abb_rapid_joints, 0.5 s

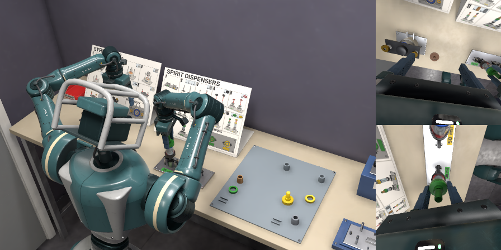R joints 122 -5 -121 83 -50 66 145, 424 70 1021, -1 0 -100, -97 -25 1, 41. L joints 122 57 -108 92 -73 99 -147, 467 333 1121, 0 0 -100, 0 -100 0, 110. Torso joints 409. Base. Camera -631 -781 2175, 64 45 -62, 53 -85 -7
T_ROB_R: MoveAbsJ [122.3,-4.5,-121.0,83.4,-49.7,66.0,145.1], vmax, fine, tool0;
T_ROB_R: g_MoveTo 41.0;
T_ROB_L: MoveAbsJ [121.9,57.2,-107.6,91.7,-72.9,99.1,-146.7], vmax, fine, tool0;
T_ROB_L: g_MoveTo 110.0;
Set_torso [408.9];
Set_base [0.0,0.0,0.0];

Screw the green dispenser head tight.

T_ROB_R: MoveAbsJ [125.3,-6.3,-124.6,83.6,-45.1,63.3,164.1], vmax, fine, tool0;
T_ROB_R: g_MoveTo 35.1;
T_ROB_L: MoveAbsJ [121.8,57.2,-107.6,91.7,-72.9,99.0,-146.7], vmax, fine, tool0;
